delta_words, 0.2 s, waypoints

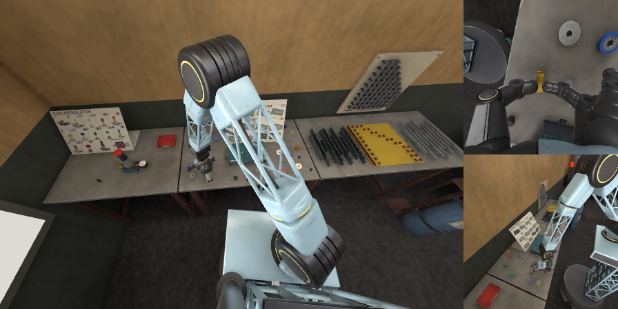R -154 881 450, 0 100 0, -41 0 91, 7, tips 0 -17 158, 30 117 163, 0 13 160, -30 116 164. Base. Camera 1771, 0 83 56, 100 0 0

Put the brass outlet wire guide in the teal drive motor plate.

R right 12 up 37 away 6 cw 10 close 7t500505498i500494505m500494497r500493505 B500500500
